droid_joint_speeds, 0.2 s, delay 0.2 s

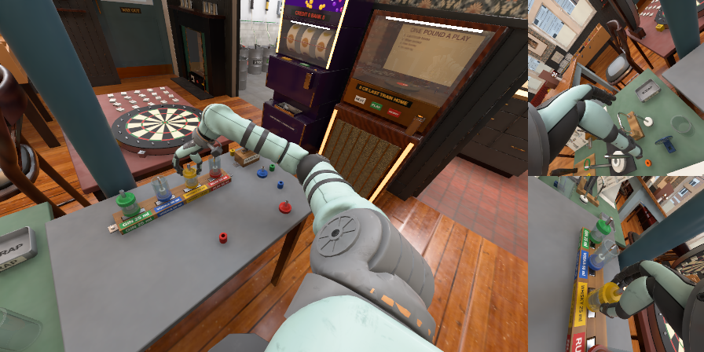R joints 42 61 -18 92 105 -86 5, 551 -320 93, -1 -1 -100, 73 68 -1, 34, tips 13 16 104, 18 62 105, 3 62 105. L joints 97 75 -61 113 109 -101 93, 515 205 284, 0 0 -100, -100 0 0, 81, tips 13 10 103, 18 -89 104, 3 -90 105. Torso joints 234. Base. Head -52 37. Camera 118 -69 516, 40 -63 -67, -78 -61 11

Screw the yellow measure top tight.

[0.19, -0.01, -0.39, 0.43, -0.91, -0.77, 2.73, 0.77, 0.000, 0.000, 0.000, 0.000, 0.000, 0.000, 0.000, 0.000, 0.000, 0.00, 0.00, 0.00, 0.00, -0.01, 0.00, 0.00, 0.00, 0.000, 0.000, 0.000, 0.000, 0.000, 0.000, 0.000, 0.000, 0.000, 0.001, 0.000, 0.000, 0.00, 0.00, 0.00]
